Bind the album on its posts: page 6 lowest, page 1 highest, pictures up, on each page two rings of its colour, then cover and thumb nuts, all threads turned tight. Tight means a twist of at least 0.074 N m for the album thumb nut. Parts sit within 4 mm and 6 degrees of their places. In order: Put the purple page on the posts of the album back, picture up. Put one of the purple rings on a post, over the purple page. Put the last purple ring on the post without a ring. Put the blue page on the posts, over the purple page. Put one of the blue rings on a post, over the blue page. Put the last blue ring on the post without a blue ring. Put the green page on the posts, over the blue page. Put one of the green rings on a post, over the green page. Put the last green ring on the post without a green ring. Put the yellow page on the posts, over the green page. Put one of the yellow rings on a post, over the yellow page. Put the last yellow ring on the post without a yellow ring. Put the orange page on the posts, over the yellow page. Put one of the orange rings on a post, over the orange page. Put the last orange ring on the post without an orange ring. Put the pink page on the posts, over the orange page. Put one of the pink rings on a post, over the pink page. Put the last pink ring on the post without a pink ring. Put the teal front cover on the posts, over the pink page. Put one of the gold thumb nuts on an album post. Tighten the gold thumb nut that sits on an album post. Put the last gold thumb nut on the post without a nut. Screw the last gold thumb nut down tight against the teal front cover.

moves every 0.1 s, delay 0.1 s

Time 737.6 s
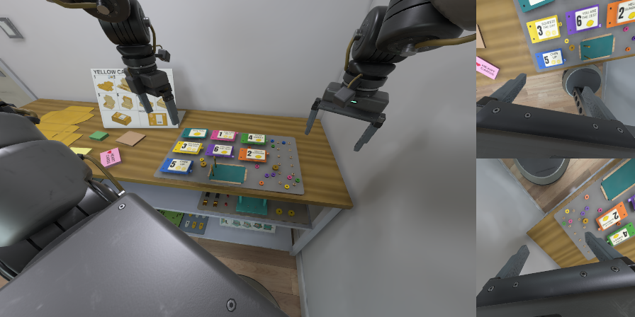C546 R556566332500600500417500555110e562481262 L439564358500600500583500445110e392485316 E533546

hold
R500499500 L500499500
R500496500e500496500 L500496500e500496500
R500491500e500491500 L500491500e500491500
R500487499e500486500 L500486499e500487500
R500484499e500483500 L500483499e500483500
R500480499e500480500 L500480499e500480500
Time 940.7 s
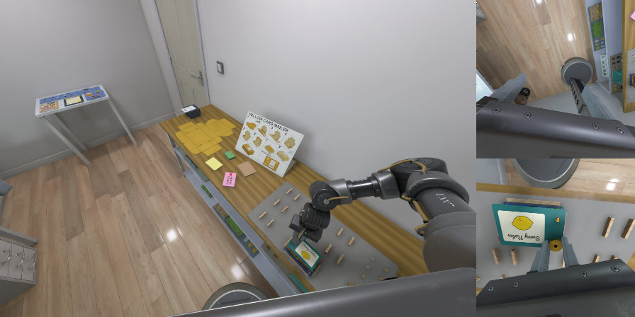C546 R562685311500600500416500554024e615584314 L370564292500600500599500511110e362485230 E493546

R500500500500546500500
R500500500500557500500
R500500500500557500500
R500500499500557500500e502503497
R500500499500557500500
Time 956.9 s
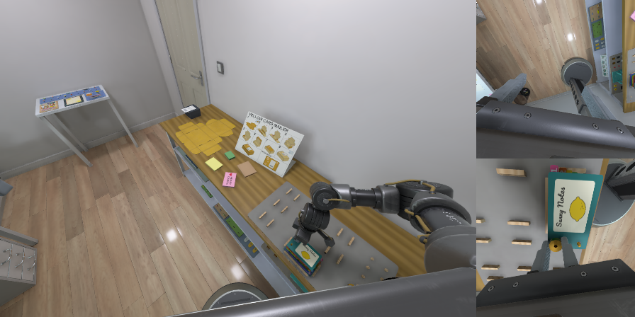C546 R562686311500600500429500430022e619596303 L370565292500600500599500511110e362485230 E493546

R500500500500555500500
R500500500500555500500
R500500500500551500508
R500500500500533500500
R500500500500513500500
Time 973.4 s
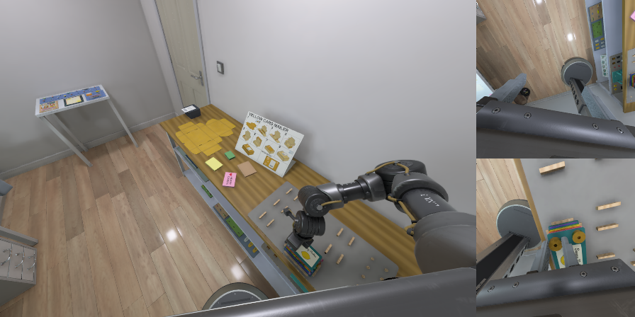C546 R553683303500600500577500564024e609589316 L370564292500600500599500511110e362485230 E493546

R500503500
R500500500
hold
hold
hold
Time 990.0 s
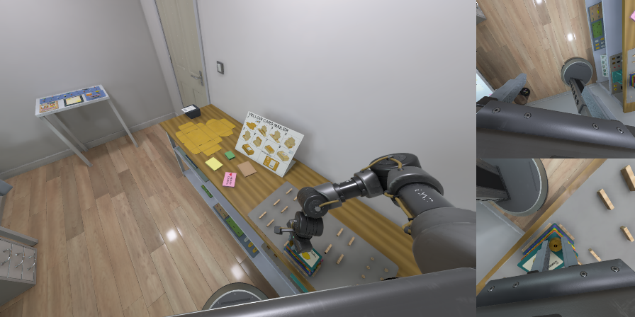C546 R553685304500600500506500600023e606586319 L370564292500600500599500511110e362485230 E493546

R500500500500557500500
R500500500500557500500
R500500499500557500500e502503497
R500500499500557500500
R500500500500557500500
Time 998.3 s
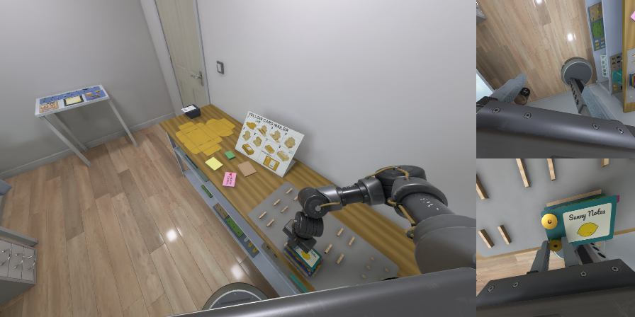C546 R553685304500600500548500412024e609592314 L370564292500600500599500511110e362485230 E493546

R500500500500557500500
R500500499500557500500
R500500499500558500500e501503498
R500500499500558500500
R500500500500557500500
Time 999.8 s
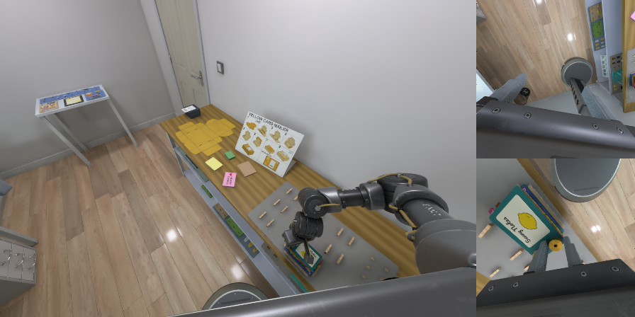C546 R553685303500600500408500460031e611596311 L370564292500600500599500511110e362485230 E493546

R500500500500442500500e499494505
R500500500500442500500
R500500500500442500500
R500500500500442500500
R500500500500442500500
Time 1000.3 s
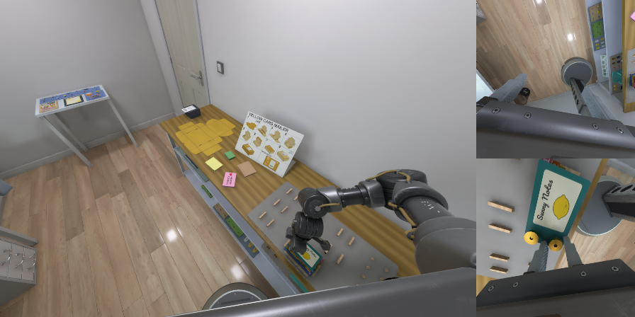C546 R553686304500600500489500401031e610594312 L370564292500600500599500511110e362485230 E493546

R500500499500444500500e498494505
R501500499500443500500
R500500500500443500500
R500500500500443500500
R500500500500443500500
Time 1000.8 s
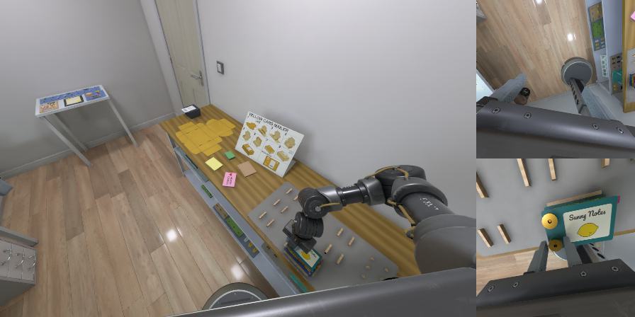C546 R553686303500600500580500439031e609592314 L370565292500600500599500511110e362485230 E493546

R500500500500443500500e497494506
R500500500500443500500
R500499500500443500500
R500499500500442500500
R500500500500443500500
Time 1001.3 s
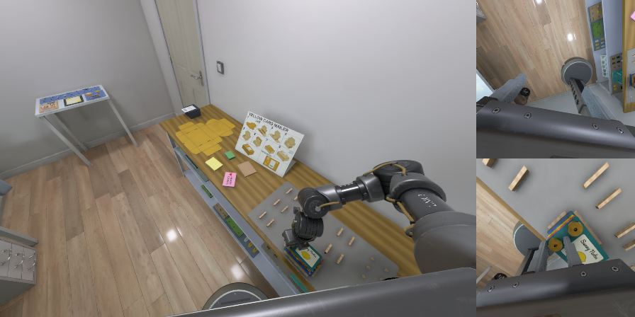C546 R554685303500600500592500538031e608589317 L370564292500600500599500511110e362485230 E493546

R500500500500443500500e497494505
R500500500500443500500
R500500500500443500500
R501500500500443500500
R500500500500443500500e499494505
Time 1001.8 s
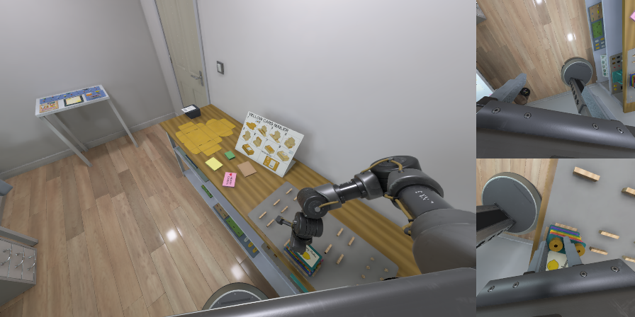C546 R554686303500600500514500599031e606587319 L370565292500600500599500511110e362485230 E493546

R500500500500443500500
R500500500500443500500
R500500500499443500500
R500500500500443500500e496494505
R500500500500447500500
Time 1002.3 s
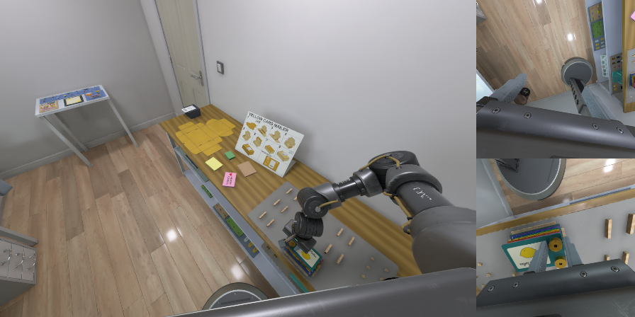C546 R553686304500600500422500563031e604584321 L370564292500600500599500511110e362485230 E493546

R500500500500466500500
hold
hold
R500499500500500500490
hold
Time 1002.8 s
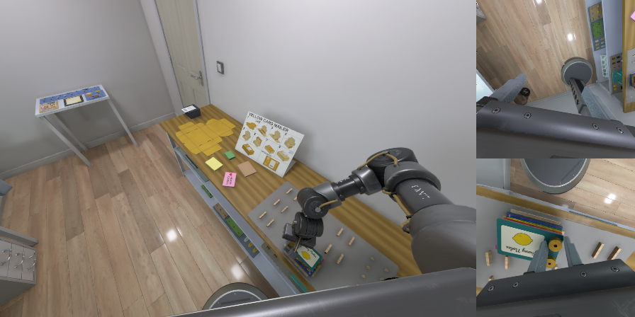C546 R553685304500600500407500537028e604583322 L370564292500600500599500511110e362485230 E493546

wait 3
R500500500500500500496
hold
hold
R500500500500523500500
R500500500500546500500
R500500499500556500500
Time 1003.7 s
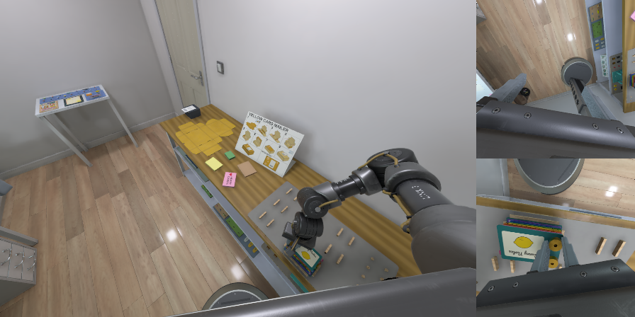C546 R553685304500600500423500564023e604584321 L370564292500600500599500511110e362485230 E493546

R500500499500557500500e505503497
R500500499500557500500
R500500500500558500500
R500500500500557500500
R500500500500558500500e504503497
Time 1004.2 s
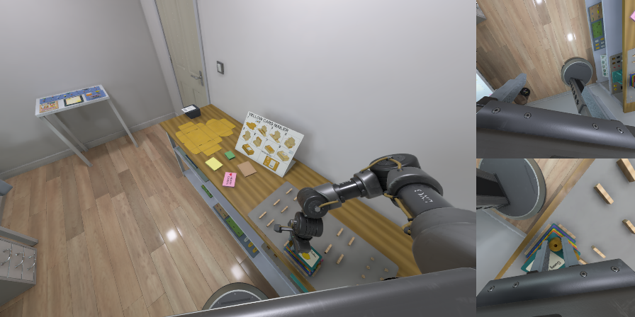C546 R553686303500600500516500599023e606587318 L370564292500600500599500511110e362485230 E493546

R500500500500557500500
R500500500500557500500
R500500500500557500500
R501500500500557500500e503502497
R501500500500558500500
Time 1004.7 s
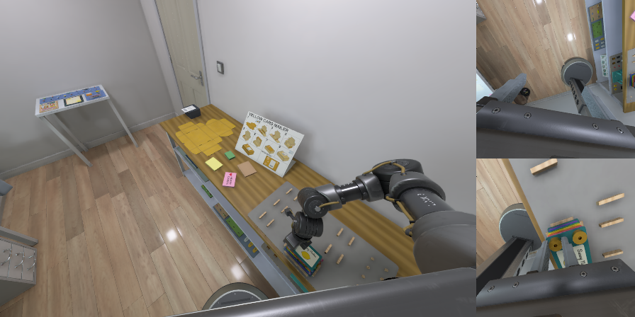C546 R553686303500600500593500536023e608589317 L370564292500600500599500511110e362485230 E493546

R500500500500557500500
R500500500500557500500
R500500500500557500500
R500500500500557500500
R500500500500557500500e500503498
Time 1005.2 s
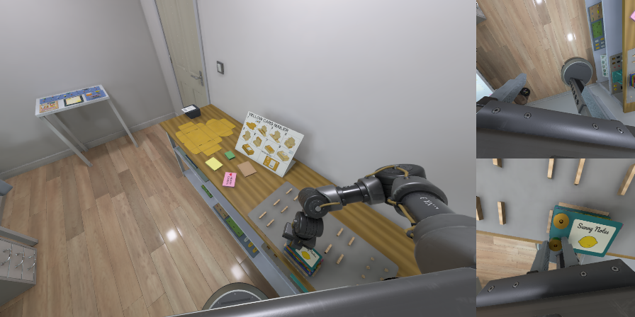C546 R554686304500600500579500438023e609592314 L370564292500600500599500511110e362485230 E493546

R500500500500556500500
R500500500500557500500
R500500500500558500500
R500500500500557500500
R500500500500557500500e500502498
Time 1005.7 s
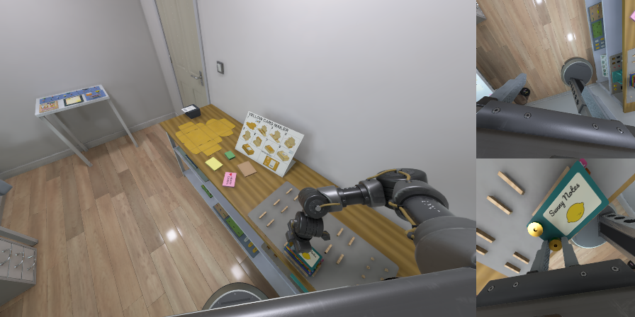C546 R553685304500600500487500401023e610594312 L370564292500600500599500511110e362485230 E493546

R500500499500557500500
R500500499500557500500
R500500499500557500500
R501500500500557500500e501503498
R500500500500554500510
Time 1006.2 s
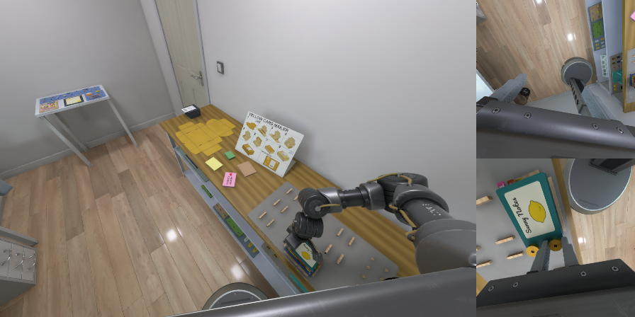C546 R553686303500600500408500460023e611596311 L370564292500600500599500511110e362485230 E493546

R500500500500534500507
R500500500500513500500
hold
R500500500500496500500
R500500499500478500500
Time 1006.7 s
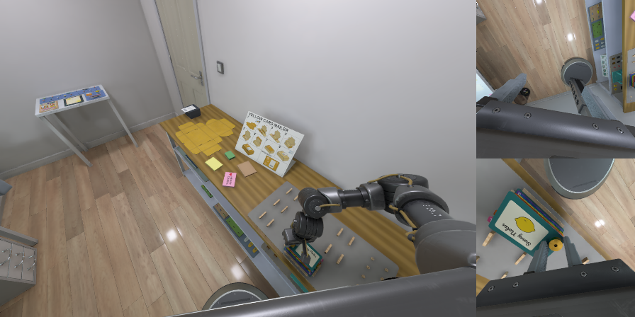C546 R553686304500600500401500488030e611596310 L370564292500600500599500511110e362485230 E493546

R500500500500459500500
R500500500500449500500e499495504
R500500500500447500500
R500500500500446500500
R500500500500447500500
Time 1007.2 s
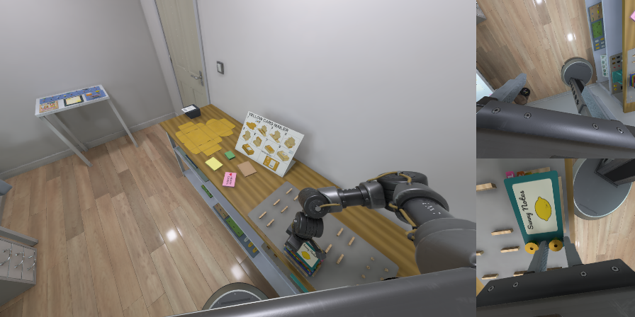C546 R553686303500600500444500417030e610595312 L370564292500600500599500511110e362485230 E493546

R500500500500447500500
R500499500500447500500e497494505
R500499500500446500500
R500500500500447500500
R500500500500447500500
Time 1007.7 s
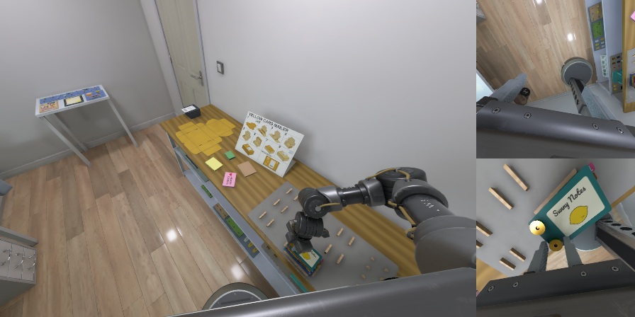C546 R553686304500600500537500407030e610593313 L370564292500600500599500511110e362485230 E493546

R500500500500447500500e497495505
R500500500500447500500
R501500500500447500500
R500500500500447500500
R500500500500446500500
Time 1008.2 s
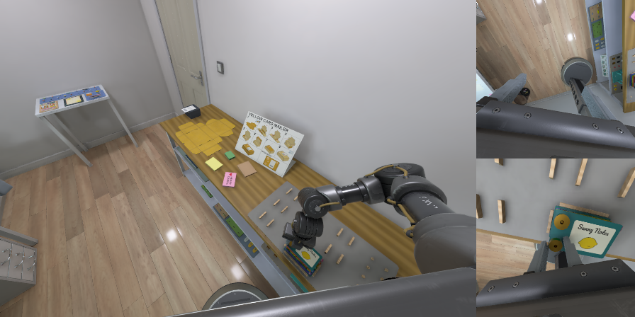C546 R554686304500600500597500477030e609591315 L370564292500600500599500511110e362485230 E493546

R500500499500446500500e497494505
R500500500500447500500
R500500500500447500500
R500500500500446500500
R500500500500447500500
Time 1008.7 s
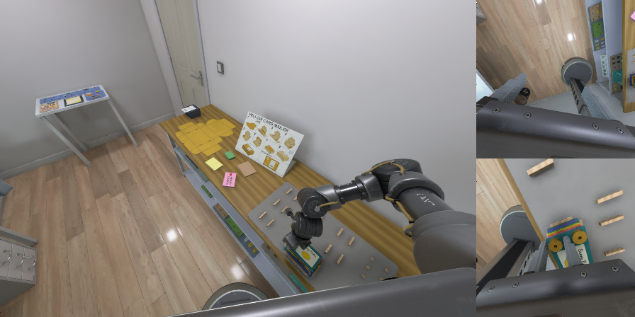C546 R554686303500600500574500567030e607589317 L370565292500600500599500511110e362485230 E493546

R500500500500450501500e498494504
R500499500500468501500
R501499500500487500500
hold
R500500500500500500490
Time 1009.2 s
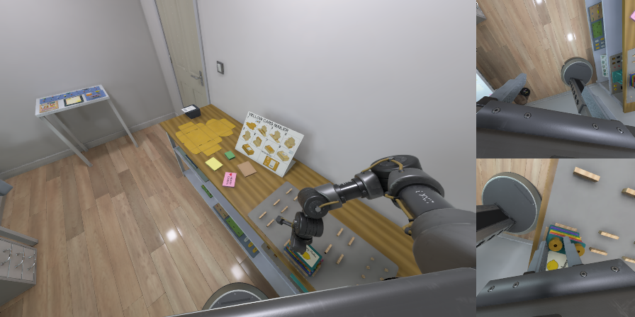C546 R554686304500600500534500594030e607587318 L370564292500600500599500511110e362485230 E493546

hold
hold
hold
hold
hold
R500500500500522500500
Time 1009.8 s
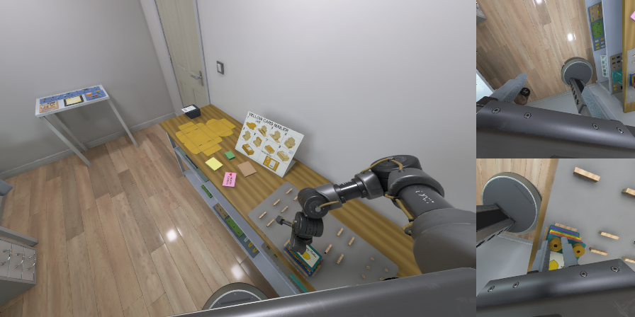C546 R553686304500600500534500594022e607587318 L370564292500600500599500511110e362485230 E493546

R500500500500544500500
R500500500500553500500
R500500500500554500500
R500500500500554500500
R500500500500553500500e501503498
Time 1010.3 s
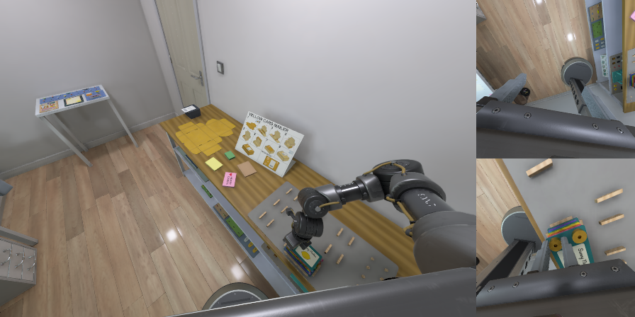C546 R553686304500600500595500532022e608590316 L370564292500600500599500511110e362485230 E493546

R500500500500553500500
R500500500500554500500
R500500500500554500500
R500500499500553500500e501503497
R500500499500554500500
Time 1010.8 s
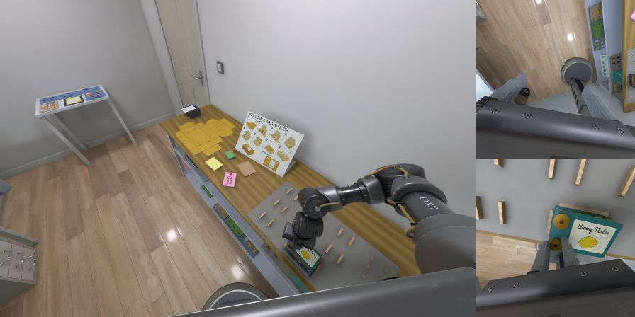C546 R553686304500600500580500441022e609591314 L370564292500600500599500511110e362485230 E493546

R500500500500554500500
R500500500500554500500
R500500500500554500500e501503498
R500500500500554500497
R500500500500491500500
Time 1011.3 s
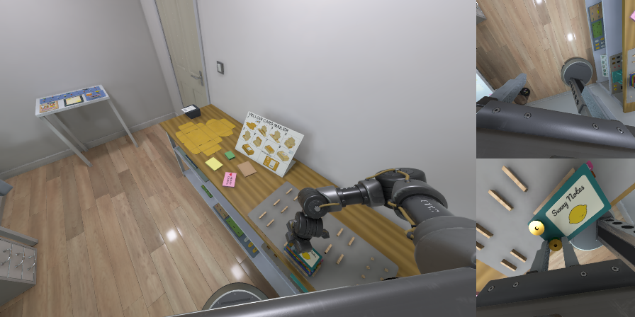C546 R553686304500600500496500400025e610593313 L370564292500600500599500511110e362485230 E493546

hold
R500500500500482500496
hold
hold
R500500500500507500500
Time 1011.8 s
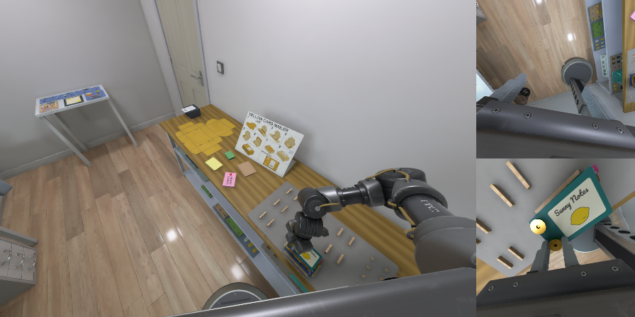C546 R553686304500600500523500403024e610593313 L370564292500600500599500511110e362485230 E493546

R500500500500514500500
R500500500500518500500
R500500500500518500500
R500500500500518500500
R500500500500518500500
